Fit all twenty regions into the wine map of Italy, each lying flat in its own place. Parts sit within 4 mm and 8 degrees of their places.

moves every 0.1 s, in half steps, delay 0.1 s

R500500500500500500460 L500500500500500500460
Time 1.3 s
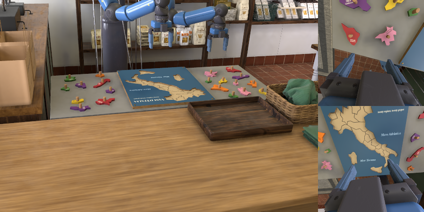C526 R512628690500600500407500464094e449595733 L595650757500600500407500464094e526610792

R488512499500500500460 L499500494500500500460
R470532497500502500460 L496502482500500500460
R446548495 L491502465500502500500
R424550493500504500460 L487500452
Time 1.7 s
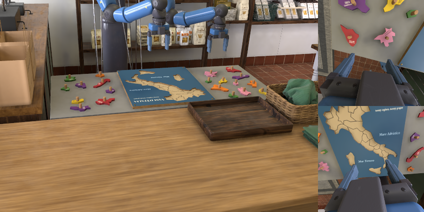C526 R507633690500600500406500465076e446597734 L595651754500600500407500464090e526610791

R404550491500506500469 L485498442500502500460
R391550489500506500500 L484498434500504500469
R385550489500506500500 L483498430
R385548487500506500500 L483498428498502500500
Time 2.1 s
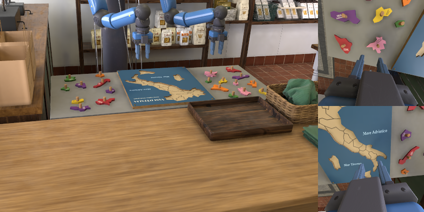C526 R486644687500600500405500469038e431605739 L592651740500600501406500466037e528609787

R385536489500506502500 L483500428498502500500
R385518489500506502500 L483500428500504500500
R387506489 L483500428
R385502487500504502500 L483498428498502500500
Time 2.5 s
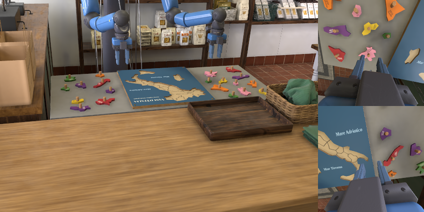C526 R460651684501600500404501473038e417611747 L588651725500600501405500468038e530606779

R385500487500506502500 L483498428498504500500
R385500489500508502500 L483498428
R385500489500506502500 L483500428500502500500
R385498487500506502500 L485500428500502500500
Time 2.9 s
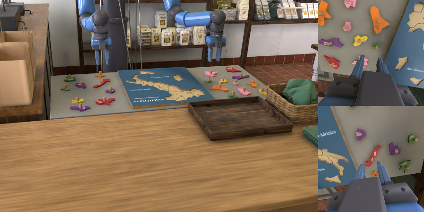C526 R435651682501600500403501477038e408613753 L584651709500600500405500470038e533603770

R395498488500506502500 L486498434498504500500
R410500491500504502500 L487498445
R432500493 L490500461
R454498494500502502500 L495498473
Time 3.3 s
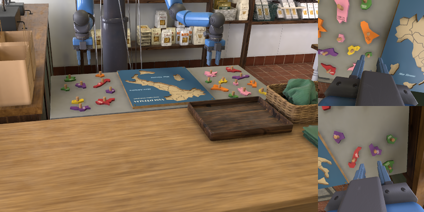C526 R413651680501600500402501480038e405613756 L581651695500600500404500472038e535597761

R476498496 L497498486500502500500
hold
hold
R500500500
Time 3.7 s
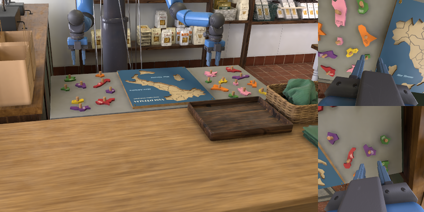C526 R409651679500600500402500481038e404613756 L581651692500600500404500473038e535595758

hold
hold
B504504500
B510511500
B517518500
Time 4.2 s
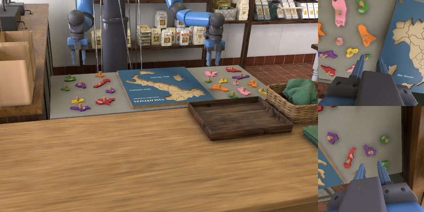C526 R409651679500600500402500481038e405613756 L581650692500600500404500473038e536595758

B523523500
B527528500
B530531500
B532532500
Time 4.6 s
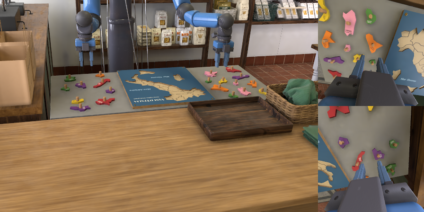C526 R422651674500600500402500481038e417613750 L594651687500600500404500473038e548596753

L498498502 B532532499
B530531499
B526527500
B522523500
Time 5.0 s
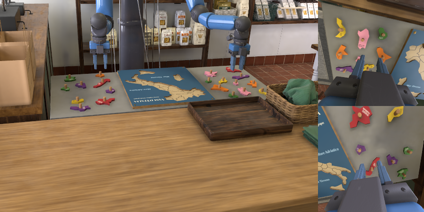C526 R440651666500600500402500481038e436613743 L612651679500600500404500473038e566596745

B517517500
B510511500
hold
hold
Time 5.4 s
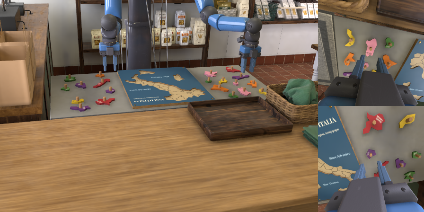C526 R451651661499600501402499481038e446613738 L623652674500600500404500473038e576595740

R494498503
hold
hold
hold
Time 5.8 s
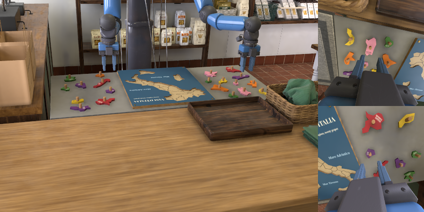C526 R449651662500600500402500481038e446613738 L621650675501600500404501473038e576596741

hold
hold
hold
hold
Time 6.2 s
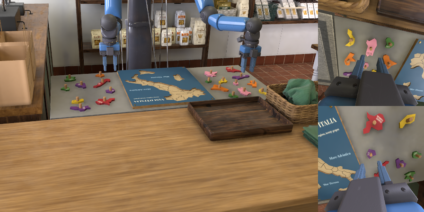C526 R451651661500600500402500481038e446613738 L622651675500600500404500473038e577596741

L500500500
R500510500e500512500 L502512500e500512500
R502528500e500528500 L502528500e500528500
R502542500e500540500 L500544500e500540500
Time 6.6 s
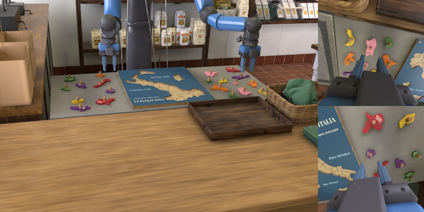C526 R450652662500600500402500481038e446614738 L622652675500600500404500473038e576596740

R500550500e500542502 L498550500e500542500
R498548500e500542502 L498546500e500542500
R498542500e500542500 L500542502e500542500
R500536500e500542498 L500536500e500542500
